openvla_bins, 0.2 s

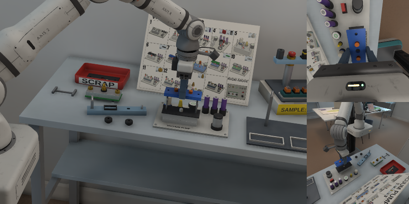R 98 -34 1683, -7 88 47, -16 45 -88, 48. Base. Camera 863, 7 -88 -46

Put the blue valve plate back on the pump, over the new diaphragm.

127 132 130 128 128 128 88 128 128 128
